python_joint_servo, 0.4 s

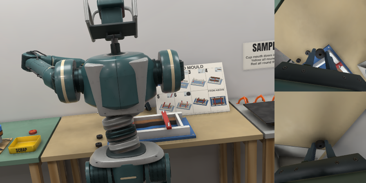R joints 82 2 -114 42 -102 74 -74, 632 -138 921, 21 -35 -91, 86 51 0, 30. L joints 106 41 -109 117 -82 78 109, 393 146 1059, -1 0 -100, 60 -80 -1, 31. Torso joints 491. Base. Camera -1257 -45 1550, 96 -2 -26, -4 -99 -9
right.servo_j([1.438, 0.041, -1.982, 0.726, -1.774, 1.286, -1.290])
right.gripper.move(0.030)
left.servo_j([1.856, 0.724, -1.900, 2.036, -1.430, 1.358, 1.903])
left.gripper.move(0.031)
torso.move(0.491)
base.move(0.000, 0.000, 0.000)

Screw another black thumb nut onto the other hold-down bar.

right.servo_j([1.592, 0.184, -1.968, 1.101, -1.773, 1.377, -1.171])
right.gripper.move(0.000)
left.gripper.move(0.000)
